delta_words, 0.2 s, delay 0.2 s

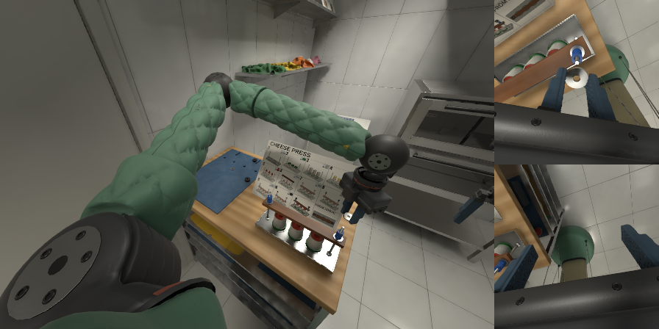R 564 341 218, 0 100 0, 74 0 -67, 110. L 298 399 314, 0 100 0, 18 0 -98, 27. Base. Head 42 34. Camera 1541, 0 57 82, 100 1 0

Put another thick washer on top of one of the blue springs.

R right 1 L down 38 near 1 tipaway 0 close 5 B500500500
